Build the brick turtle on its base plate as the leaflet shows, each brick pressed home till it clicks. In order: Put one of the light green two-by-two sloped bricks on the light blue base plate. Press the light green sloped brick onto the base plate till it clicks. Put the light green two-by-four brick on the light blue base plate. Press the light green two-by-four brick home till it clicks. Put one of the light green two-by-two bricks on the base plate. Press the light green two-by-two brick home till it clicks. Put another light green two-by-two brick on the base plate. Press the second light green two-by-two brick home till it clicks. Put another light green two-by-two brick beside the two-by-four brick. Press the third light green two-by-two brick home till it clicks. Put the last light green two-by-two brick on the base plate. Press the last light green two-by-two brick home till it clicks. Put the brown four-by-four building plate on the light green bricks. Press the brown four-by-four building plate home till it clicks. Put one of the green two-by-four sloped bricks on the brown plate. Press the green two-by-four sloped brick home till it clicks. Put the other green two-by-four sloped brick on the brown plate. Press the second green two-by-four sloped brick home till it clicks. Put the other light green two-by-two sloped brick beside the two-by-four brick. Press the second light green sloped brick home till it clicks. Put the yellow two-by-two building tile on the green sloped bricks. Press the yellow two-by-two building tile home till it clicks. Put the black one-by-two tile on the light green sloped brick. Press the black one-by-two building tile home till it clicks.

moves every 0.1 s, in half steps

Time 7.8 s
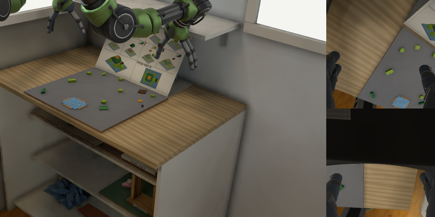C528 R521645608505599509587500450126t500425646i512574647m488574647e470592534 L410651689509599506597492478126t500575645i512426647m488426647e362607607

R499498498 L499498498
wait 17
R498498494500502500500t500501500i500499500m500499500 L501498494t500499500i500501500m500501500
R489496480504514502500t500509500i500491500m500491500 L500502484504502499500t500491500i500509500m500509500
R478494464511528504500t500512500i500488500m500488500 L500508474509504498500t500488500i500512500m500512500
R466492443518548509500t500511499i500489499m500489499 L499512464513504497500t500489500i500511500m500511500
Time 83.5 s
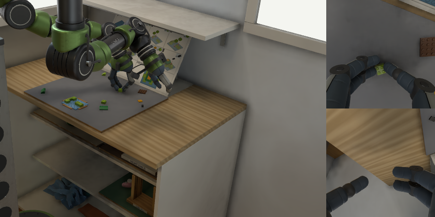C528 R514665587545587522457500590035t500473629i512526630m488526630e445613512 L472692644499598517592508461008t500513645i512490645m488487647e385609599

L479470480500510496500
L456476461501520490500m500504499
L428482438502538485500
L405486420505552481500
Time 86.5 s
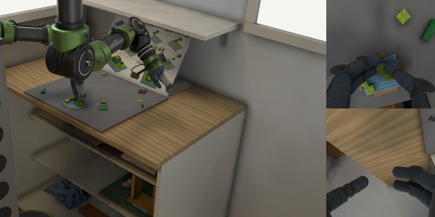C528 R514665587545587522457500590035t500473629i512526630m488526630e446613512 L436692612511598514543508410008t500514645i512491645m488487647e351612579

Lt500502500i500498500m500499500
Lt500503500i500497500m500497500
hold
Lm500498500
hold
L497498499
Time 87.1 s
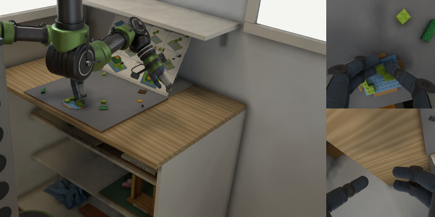C528 R514665587545587522457500590035t500473629i512526630m488526630e446613512 L436692612511598514544508410012t500516645i512488645m488485647e351612579

L497492499m500498500
L497482499t500501500m500497500
L494476501498494501500m500498500
L486474508495486503500i500498500
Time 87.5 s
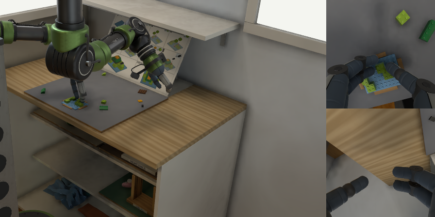C528 R514664587545587522457500590035t500473629i512526630m488526630e445613512 L436690612511599513544507410014t500517645i512488645m488483647e350612579

L474478516490472506500i500497501m500501500
L462484526486456508500
L451492532481444511500
L446500535479436512500
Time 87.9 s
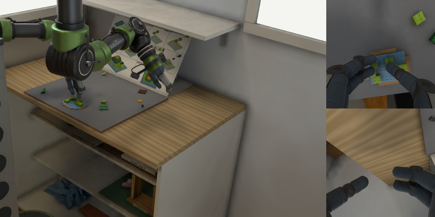C528 R514665587545587522457500590035t500473629i512526630m488526630e446613512 L431687616505600509560504420015t500517645i512485646m488484647e349612577

L454504528483446510500
L469504519489464509500
L484502508
hold
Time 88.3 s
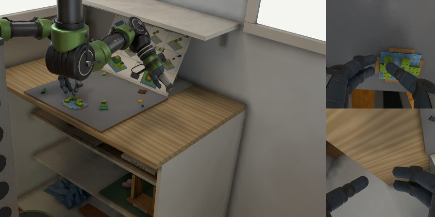C528 R514664587545587522457500590035t500473629i512526630m488526630e446613512 L425688619499600501577502436015t500517645i512485646m488484647e349611575

hold
hold
L497500499t500505500i500494500m500495500
L496498500500498500500t500513500i500486500m500487500
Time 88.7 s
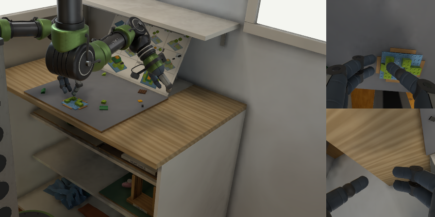C528 R514664587545587522457500590035t500473629i512526630m488526630e446613512 L425688619498600501577502436021t500520645i512482646m488482647e349611575

L496500500t500520500i500479500m500479500
Lt500524500i500475500m500476500
L499504498i500482500
L499508498
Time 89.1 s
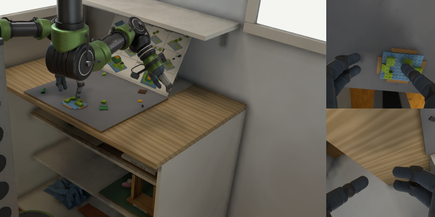C528 R514664587545587522457500590035t500473629i512526630m488526630e446613512 L425688619498600501578502437069t500544645i512457647m488458647e349611575

L499514498
L499518498m500498500
L499522498
L499526498
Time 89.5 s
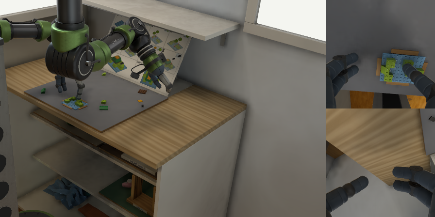C528 R514664587545587522457500590035t500473629i512526630m488526630e446613512 L425690619499600500578501437073t500545645i512455647m488455647e350611575

L497530499t500501501
L497534499
hold
Lt500503502
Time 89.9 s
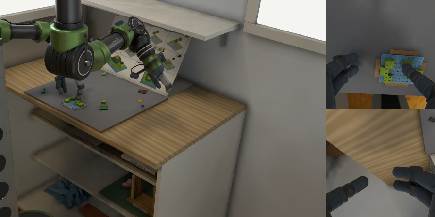C528 R514664586545587522457500590035t500473629i512526630m488526630e445613512 L425691619502600499577497437071t500544644i512455647m488455647e350611575

hold
hold
L496520500t500504503
L496510500t500505503
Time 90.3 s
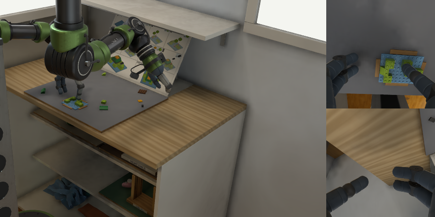C528 R514664586545587522457500590035t500473629i512526630m488526630e445613512 L425691619503600498577496437072t500544645i512455647m488455647e351612575

L497500499
L499490498t500505502
L501482497t500505501
L506474494
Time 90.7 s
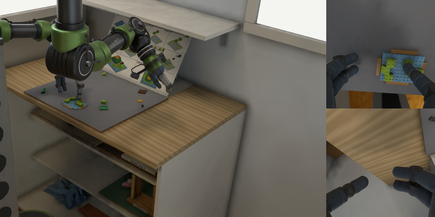C528 R514665587545587522457500590035t500473629i512526630m488526630e446613512 L425689619499600500578500437075t500548647i512455647m488455647e350612575

L510468489
L514466485503500501500t500501499
L511476487t500498499
Lt500497499
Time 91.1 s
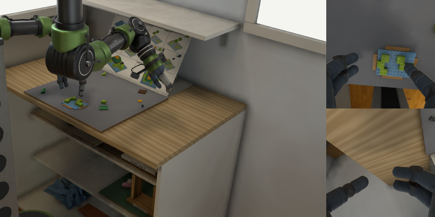C528 R514664587545587522457500590035t500473629i512526630m488526630e446613512 L427685618498600501578502437075t500548646i512455647m488455647e349611575

hold
hold
hold
L514494496501510502500t500497500i500504500m500504500
L530492496501522502500t500489500i500512500m500512500
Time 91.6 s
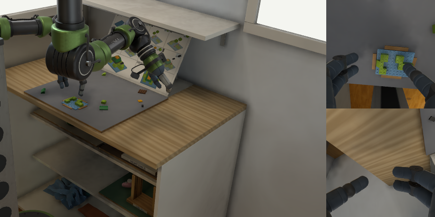C528 R514664587545587522457500590035t500473629i512526630m488526630e446613512 L427684618498600501577502437073t500546646i512456647m488456647e349611575

L548490494502536503500i500512500
L560494494503546505500t500489500i500512500m500512500
L566498493502554508500t500488500i500512500m500512500
L570502493502558511500t500487500i500512500m500512500
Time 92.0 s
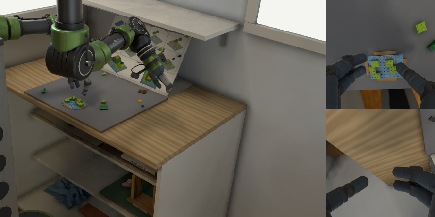C528 R514664587545587522457500590035t500473629i512526630m488526630e446613512 L435683617496600503562505422045t500532646i512470647m488470647e356613582

L572504492498560513500t500487499i500511500m500511500
L572506492498560515500t500492498i500505499m500506499
L571508490496558516500t500496500i500503500m500503500
L569512491496554516500t500494498i500505498m500505498
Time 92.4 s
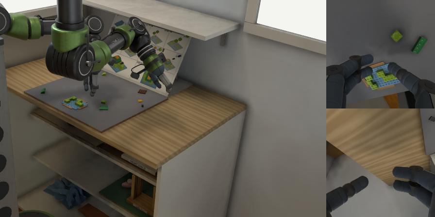C528 R514664587545587522457500590035t500473629i512526630m488526630e445613512 L446685616490599505534508406023t500520645i512480646m488480647e371612590

L560516492495546515500t500487495i500510497m500511497
L551518495496536512500t500498500i500502500m500502500
L533514496t500505502i500497501m500497501
Li500496502m500495502
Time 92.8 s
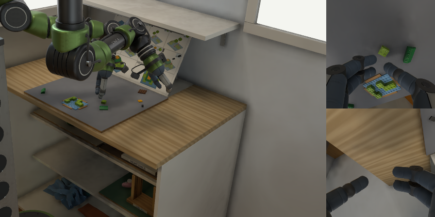C528 R515665587545587522457500590035t500473629i512526630m488526630e445613512 L455687615484598506512508401014t500516644i512484645m488484646e385609596

L505502497
Li500499501
hold
hold
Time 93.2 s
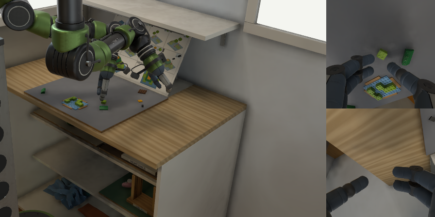C528 R514664587545587522457500590035t500473629i512526630m488526630e445613512 L456688615483598506511507401021t500520645i512482647m488482647e387609596

L498514501
L498528501
L498534501
L499530498
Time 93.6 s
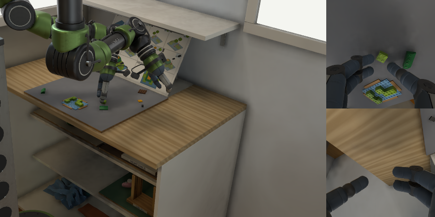C528 R514665587545587522457500590035t500473629i512526630m488526630e445613512 L456691615483598505511507401021t500520645i512481647m488482647e388608597

L499520498
hold
hold
L498504501
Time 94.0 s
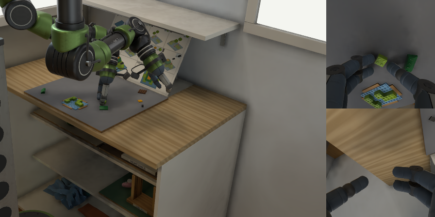C528 R514664587545587522457500590035t500473629i512526630m488526630e445613512 L456693615483598505511507401020t500519645i512481647m488482647e388608597

Lt500501501
hold
Lt500498501i500505500m500505500
Lt500496501
Li500506500m500506500
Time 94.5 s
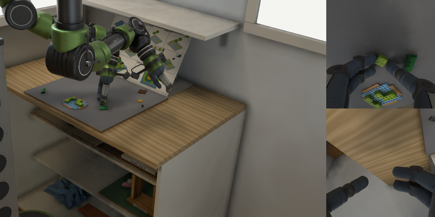C528 R514664587545587522457500590035t500473629i512526630m488526630e445613512 L456693615484599505511507401015t500517646i512485647m488485647e388608597

Lt500495500i500505500m500505500
Lt500499500i500501500m500501500
Lt500496499i500503499m500503499
Lt500495498i500503498
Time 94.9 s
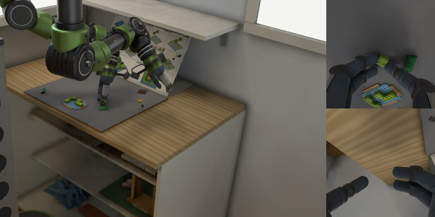C528 R514665587545587522457500590035t500473629i512526630m488526630e445613512 L456693615484599505511507401010t500515645i512487647m488489646e389608597

L496496500i500504498
L497488499m500502499
L497478499
L496470498502498499500t500498500i500504499
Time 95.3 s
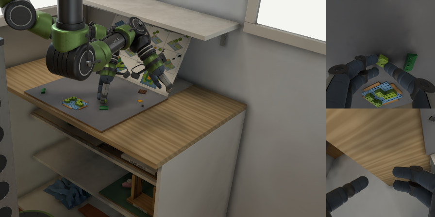C528 R515665587545587522457500590035t500473629i512526630m488526630e445613512 L456691615484598505511507401008t500514645i512487646m488491645e388608597

L484472493501488497500m500499500
L474476488500474496500
L459484483500456493500
L451488481500442493500
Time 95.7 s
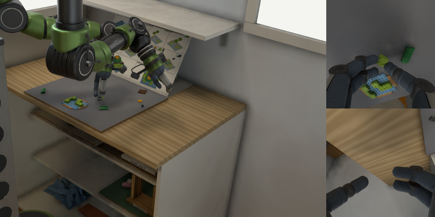C528 R514665587545587522457500590035t500473629i512526630m488526630e445613512 L452688613485599504525507403008t500515645i512487647m488490646e381610594

L444490478500432493500
L443492476499428494500
L443494476499428494500
L445496475498428497500
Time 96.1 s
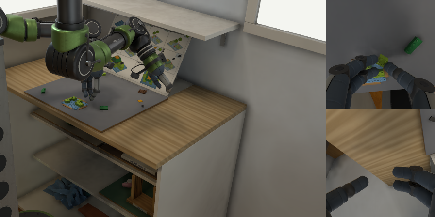C528 R514664587545587522457500590035t500473629i512526630m488526630e445613512 L445687610488599499555506417009t500515645i512487647m488490646e366613588

L445496475497428499500
L445496475497426502500
L443498476496426505500
L443500476497430507500
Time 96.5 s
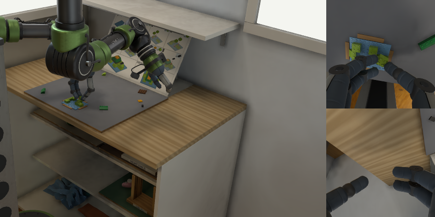C528 R514664587545587522457500590035t500473629i512526630m488526630e445613512 L435686606489599492585505448009t500515645i512487647m488490646e354612581

L446506477497440507500
L453510480496454505500
L467518485498470504500
L481522493
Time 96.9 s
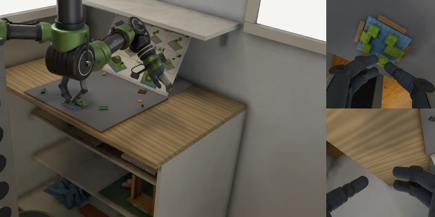C528 R514664587545587522457500590035t500473629i512526630m488526630e446613512 L429688603489598487595507470009t500515645i512487647m488490646e345611576

L492518495
L496512498
hold
hold
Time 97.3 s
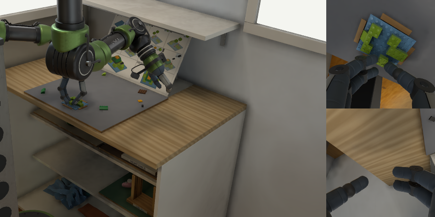C528 R514664587545587522457500590035t500473629i512526630m488526630e446613512 L428690603488598487596508472009t500515645i512487647m488490646e344611576

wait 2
L501502502500494500500
L505504504500490500500
L506504506500490500500
L505504504
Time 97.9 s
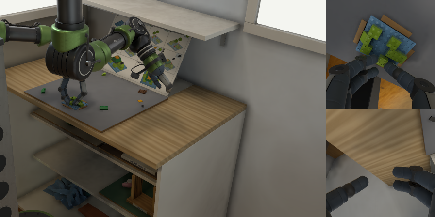C528 R514664587545587522457500590035t500473629i512526630m488526630e446613512 L429691603489598486597508475009t500515645i512487647m488490646e345611576

L502506503
L500508500
hold
hold
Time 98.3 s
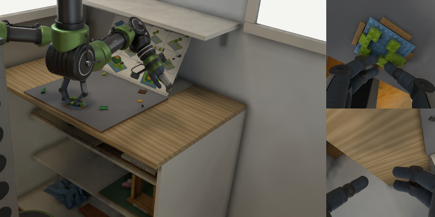C528 R514664587545587522457500590035t500473629i512526630m488526630e446613512 L429692604489598486597508476008t500514645i512487647m488490646e345611577

hold
Li500503499
Lt500499500i500501500
Lt500501500i500499500m500499500
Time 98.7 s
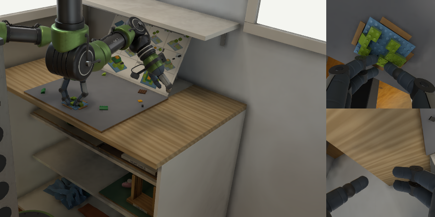C528 R514664587545587522457500590035t500473629i512526630m488526630e446613512 L429692604489598486597507476009t500514645i512487647m488490646e345611577

Lt500502500i500498500m500497500
Lt500503500i500498500
Li500498500
hold
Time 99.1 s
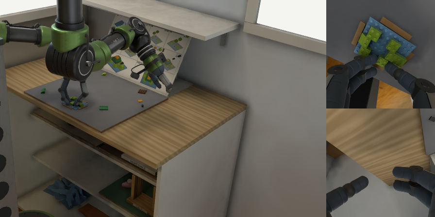C528 R514664587545587522457500590035t500473629i512526630m488526630e446613512 L429692604489598486597508476012t500516645i512486646m488487646e345611577

hold
L500496500t500503501i500497501
L500488500
L498480501i500497501
L491474505502510496500t500501500
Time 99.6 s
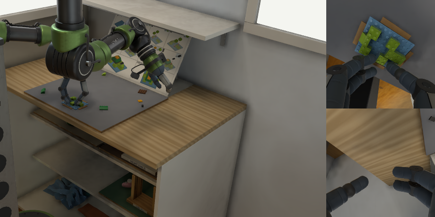C528 R514665587545587522457500590035t500473629i512526630m488526630e446613512 L429690604489598486597508476015t500518646i512484647m488487646e345611577

L482474513506522494500t500499500i500500499m500499501
L470480523510538489500m500498501
L460486534515552486500i500501500
L454496540516562483500m500498500
